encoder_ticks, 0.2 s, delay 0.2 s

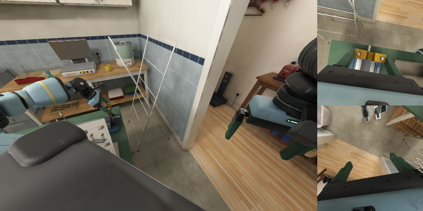R joints 101 29 -62 116 -76 114 -90, 347 -116 1193, 0 0 -100, 0 100 0, 110. L joints 44 87 -46 83 -67 59 -56, 425 574 983, 36 -32 -88, -67 -74 -1, 82. Torso joints 506. Base. Head 27 40. Camera 105 39 1441, 68 35 -64, 45 -89 0
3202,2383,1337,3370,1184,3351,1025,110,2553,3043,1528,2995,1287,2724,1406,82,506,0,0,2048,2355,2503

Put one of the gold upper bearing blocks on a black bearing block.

3202,2384,1337,3371,1184,3350,1025,110,2546,3040,1524,2993,1288,2713,1400,70,506,0,0,2048,2355,2502
